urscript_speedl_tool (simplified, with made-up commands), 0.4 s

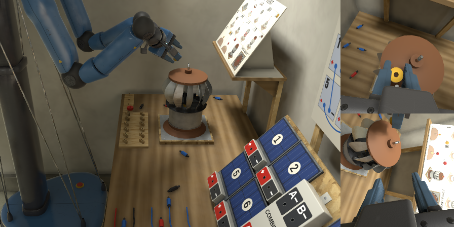R 33 444 1268, 48 59 65, 46 -80 39, 52. L 52 528 1471, 69 71 15, 21 0 -98, 23. Base. Camera 893, 2 49 87, 100 -4 0

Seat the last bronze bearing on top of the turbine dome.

right: speedl(in_tool([0.000, 0.000, 0.000, 0.00, 0.00, 0.00]), a=5)
right: rq_move(114)
left: speedl(in_tool([0.089, 0.103, 0.057, -0.21, -0.01, 0.22]), a=5)
left: rq_move(255)
set_base([0.000, 0.000, 0.000])
